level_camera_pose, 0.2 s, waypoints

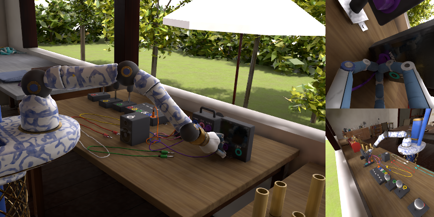R 284 581 1271, 64 51 57, 77 -46 -44, 1, tips 0 -12 132, 5 1 129, -8 4 132. Base. Camera 1376, 1 31 95, 100 -5 0
R571645568564551557577454456001t500500500i500500500m500500500 B500500500

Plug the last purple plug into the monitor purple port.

R571646567564551557577454456000t500506498i498500500m505497497
